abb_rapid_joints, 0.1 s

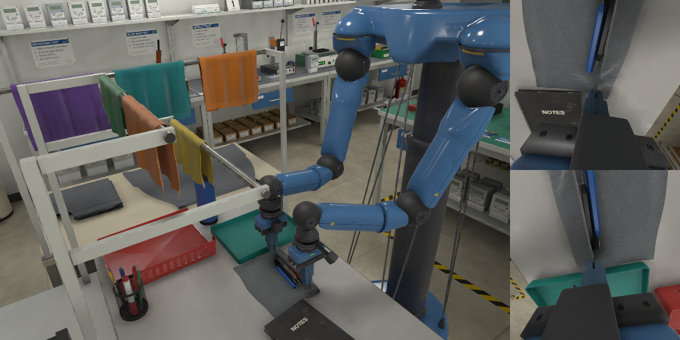R joints -10 11 95 0 -105 -76, 494 -139 56, 0 0 -100, 100 -5 0, 2. L joints -21 17 86 0 -104 -72, 505 48 57, -1 0 -100, -100 6 1, 2. Torso joints 675. Base. Camera 1057 674 834, -48 -76 -45, -83 56 -5
T_ROB_R: MoveAbsJ [-10.3,10.9,94.7,0.3,-105.5,-76.5], vmax, fine, tool0;
T_ROB_R: g_MoveTo 2.3;
T_ROB_L: MoveAbsJ [-21.3,17.0,86.4,0.3,-104.0,-71.7], vmax, fine, tool0;
T_ROB_L: g_MoveTo 2.1;
Set_torso [675.0];
Set_base [0.0,0.0,0.0];

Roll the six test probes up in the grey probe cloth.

T_ROB_R: MoveAbsJ [-10.1,11.8,92.3,0.2,-103.9,-76.7], vmax, fine, tool0;
T_ROB_R: g_MoveTo 4.9;
T_ROB_L: MoveAbsJ [-21.2,17.7,84.2,0.2,-102.0,-71.9], vmax, fine, tool0;
T_ROB_L: g_MoveTo 0.0;
